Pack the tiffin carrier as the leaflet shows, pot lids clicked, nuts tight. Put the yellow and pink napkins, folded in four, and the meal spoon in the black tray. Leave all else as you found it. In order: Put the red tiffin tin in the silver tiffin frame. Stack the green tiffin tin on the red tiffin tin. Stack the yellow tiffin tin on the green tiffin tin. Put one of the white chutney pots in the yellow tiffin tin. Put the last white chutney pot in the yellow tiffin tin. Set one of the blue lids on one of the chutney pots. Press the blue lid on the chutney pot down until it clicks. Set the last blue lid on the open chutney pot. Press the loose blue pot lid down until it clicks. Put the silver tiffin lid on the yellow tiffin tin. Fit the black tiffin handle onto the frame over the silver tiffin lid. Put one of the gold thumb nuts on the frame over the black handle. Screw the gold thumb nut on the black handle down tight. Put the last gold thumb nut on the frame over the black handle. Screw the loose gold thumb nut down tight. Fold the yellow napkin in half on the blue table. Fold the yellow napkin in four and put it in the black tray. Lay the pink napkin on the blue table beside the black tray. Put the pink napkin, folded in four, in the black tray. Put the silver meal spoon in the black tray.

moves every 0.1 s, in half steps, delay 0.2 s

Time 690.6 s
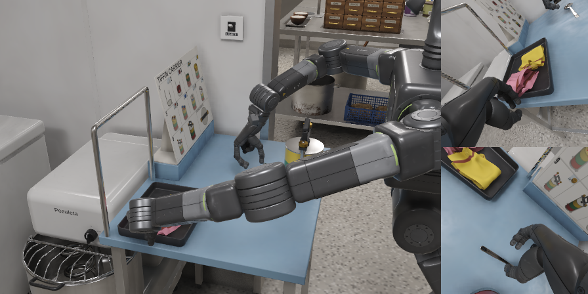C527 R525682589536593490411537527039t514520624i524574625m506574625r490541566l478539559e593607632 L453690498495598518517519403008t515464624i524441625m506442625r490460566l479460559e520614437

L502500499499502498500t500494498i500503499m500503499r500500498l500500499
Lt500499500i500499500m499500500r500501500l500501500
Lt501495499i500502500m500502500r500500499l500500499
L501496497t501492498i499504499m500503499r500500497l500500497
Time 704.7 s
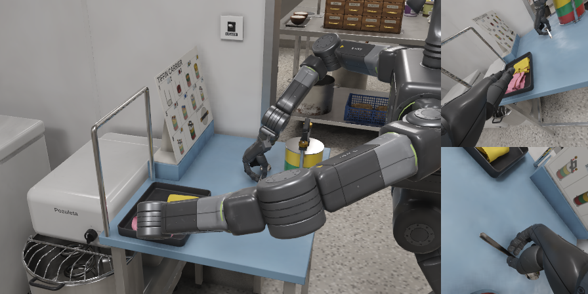C527 R532698592532595505408529527005t515537625i524557626m506558625r490540566l478539560e588602629 L467677478498598521510521403030t556396574i527356597m504347602r482355598l460377585e529603410

Rt500505499i499497499m500499499
Rt500510497i499496499m500498498r500500499l501500499
Rt501512497i499495499r500500497l501500497
Rm500497499
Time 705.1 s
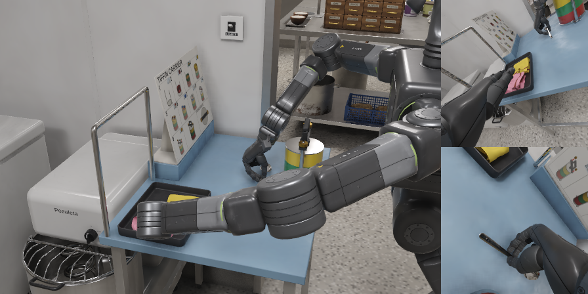C527 R532698592532595505408529527003t515537625i524556625m506555625r490540566l478539560e588602629 L467677478498598521510521403030t556396574i527356597m504347602r482355598l460377585e529603410

Rt501509497i499495498r500500497
Rr500500497l500500498
hold
hold
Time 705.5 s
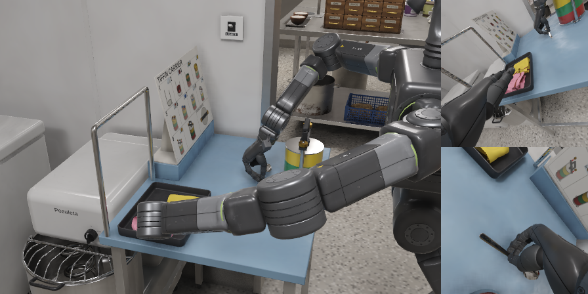C527 R532697592532595505408529527000t515542624i523555625m507553625r490540563l479539557e588602629 L467677478498598521510521403030t556396574i527356597m504347602r482355598l460377585e529603410

Rr500501499l500501499
R505500502498500501500t500503499i500498499m499500499r500501500l500501500
Rt500497500i500502500m500503500r500500502l500500502
R506500504497500503500t500494501r500499505l500500502
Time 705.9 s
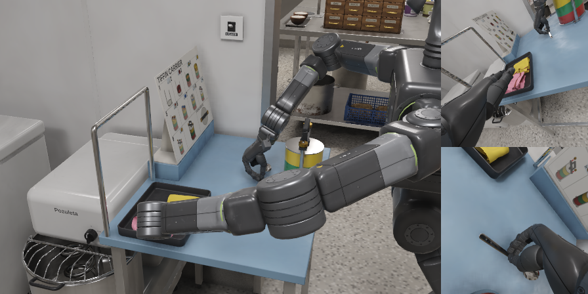C527 R532697592532595505408529527000t515543624i523554625m507553625r490541561l479540555e589602630 L467677478498598521510521403030t556396574i527356597m504347602r482355598l460377585e529603410

R504498505t500490501i500507501m500507501
R504498505497502503500t499492501i500504501m500503501l500500502
R505498507497502503500t499491500i500505500m500505500
R506498509497502503500t500496500m500503500
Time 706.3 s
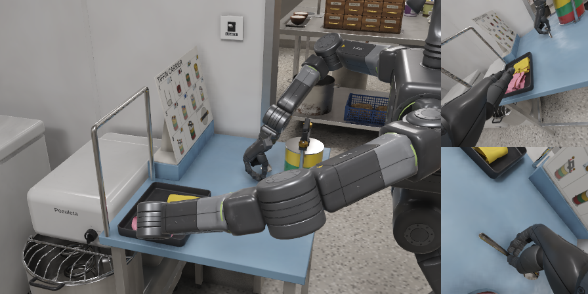C527 R532697592530595504408528527008t515535624i524559625m506558625r491540565l478540557e591602631 L467677478498598521510521403030t556396574i527356597m504347602r482355598l460377585e529603410

R506498510497500503500t500499500l500500501
R507500512497500503500
R506500510497502503500
R505500507l501499501
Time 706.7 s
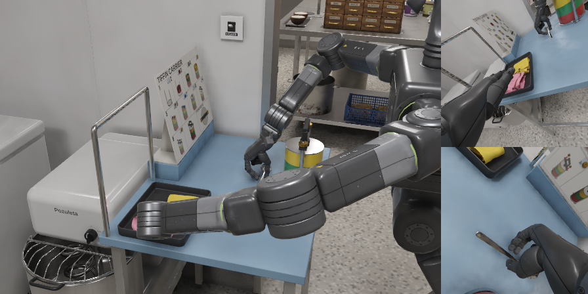C527 R533697594528596501407527527016t515530625i523562625m506562625r491540566l478540559e594602632 L467677478498598521510521403030t556396574i527356597m504347602r482355598l460377585e529603410

R503498503498500501500
hold
hold
hold
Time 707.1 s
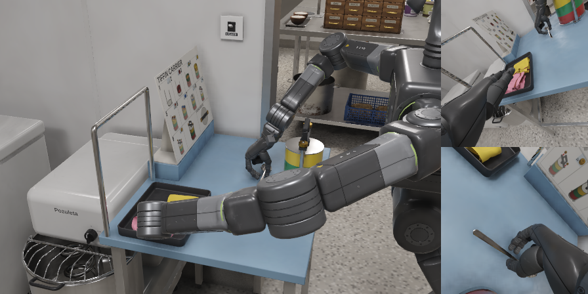C527 R534698596527596499407526527016t515531625i523562625m506562625r491540566l479539560e595603633 L467677478498598521510521403030t556396574i527356597m504347602r482355598l460377585e529603410

R502500499502500499500
R501502497
R503502497502500499500
hold
hold
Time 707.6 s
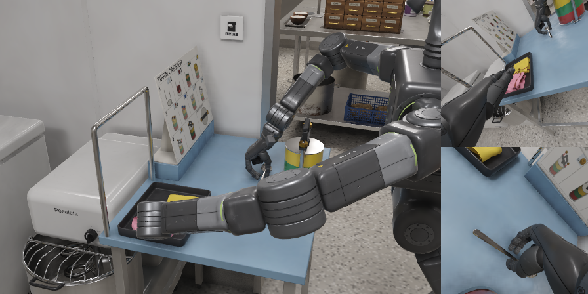C527 R533698595527596500408526528016t515531625i523562625m506562625r491540566l479539560e594603633 L467677478498598521510521403030t556396574i527356597m504347602r482355598l460377585e529603410

hold
Rt500506500i500496500m500495500
hold
Rt500506500i500496500m500495500
Rt500506500i500496500m500495500
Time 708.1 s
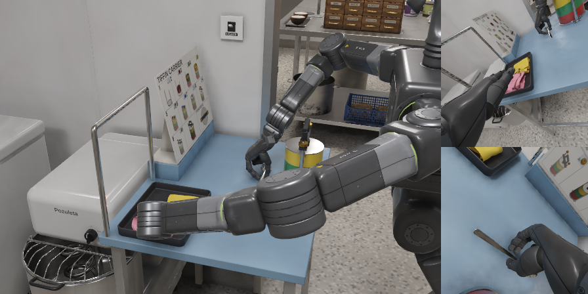C527 R534698595527596501408526528009t515535625i523559625m506559625r491540566l479539560e594603633 L467677478498598521510521403030t556396574i527356597m504347602r482355598l460377585e529603410

Rt500505500i500496500m500495500
Rt500501499i500501500m500495500
Rt500506498i500499499m500499499
Rt501510497i499497499m500498498r499501498l500501498
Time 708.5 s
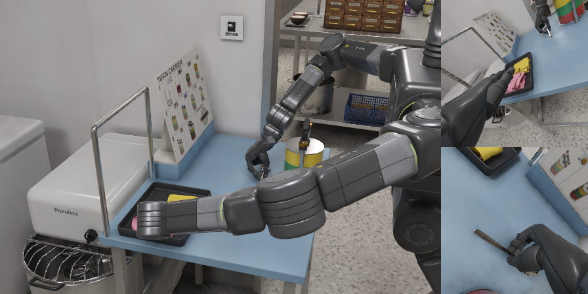C527 R534698595528596501408526528003t515538625i524557626m506554626r491540566l479539560e594603632 L467677478498598521510521403030t556396574i527356597m504347602r482355598l460377585e529603410

Rt501511497i499495499m500498498r500500497l500500497
Rt501508498m499497498l501500497
Rt500506498r500500497l501500497
Rm500497499r500500497
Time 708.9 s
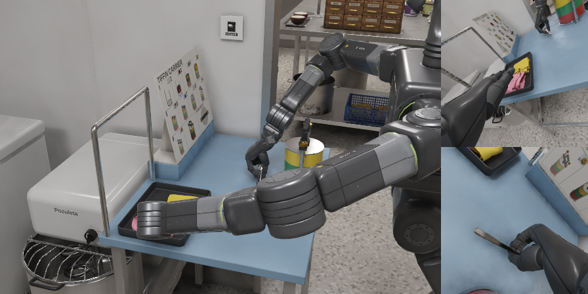C527 R534698595527596501408526528000t516545623i523555625m506553625r490540563l479539557e594603632 L467677478498598521510521403030t556396574i527356597m504347602r482355598l460377585e529603410

Ri500497499m500497499l500500498
Rr500500497l500500498
Rl500500498
Rt500502499i499498499m500498499r499500500l500500499
